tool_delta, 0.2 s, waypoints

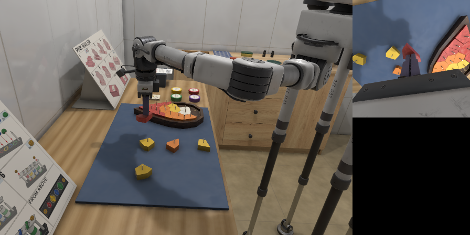R -86 421 828, 0 100 1, -6 -1 100, 2. Base. Camera 531, 2 47 88, 100 -5 0

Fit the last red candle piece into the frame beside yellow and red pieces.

R468550500500500513498 B500500500
